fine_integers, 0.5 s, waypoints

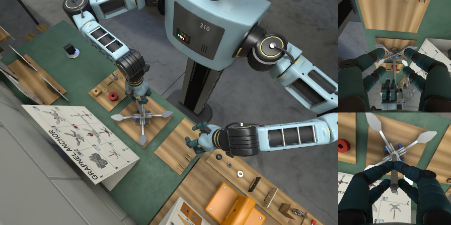R 369 -63 201, 0 0 -100, -23 97 0, 0, tips 19 -6 129, 19 4 130, -19 12 131, -19 -14 131. L 369 218 238, 3 -46 -89, 100 7 0, 30, tips 18 23 131, 19 -23 131, -19 -24 131, -19 23 131. Base. Camera 561 230 843, -31 -22 -92, -63 77 3
36854,-6303,20125,-3702,31189,-31,0,1857,-627,12939,1857,423,12976,-1857,1217,13066,-1857,-1398,13087,36893,21769,23801,18810,20086,-4609,2967,1827,2266,13132,1857,-2321,13066,-1857,-2371,13093,-1857,2316,13116,0,0,0

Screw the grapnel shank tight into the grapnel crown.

37079,-6889,20190,-8802,30175,-51,2085,1857,-1839,13085,1857,1785,13119,-1857,1964,13149,-1857,-1961,13129,36891,21786,23803,18814,20092,-4600,2968,1827,2262,13135,1857,-2319,13072,-1857,-2361,13098,-1857,2326,13122,-2,4,0
